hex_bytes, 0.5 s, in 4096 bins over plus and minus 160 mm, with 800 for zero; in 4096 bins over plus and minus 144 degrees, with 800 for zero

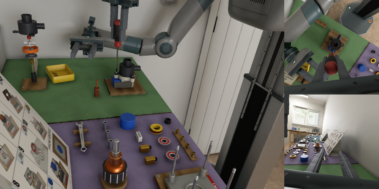R -186 330 851, 5 0 -100, -100 0 -5, 50. L -64 268 917, 0 100 0, 83 0 -56, 29. Base. Camera 484, 5 48 88, 100 -10 0

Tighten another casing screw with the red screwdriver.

8008008008008008009B480681980B7FD7FF49EFFF800800800
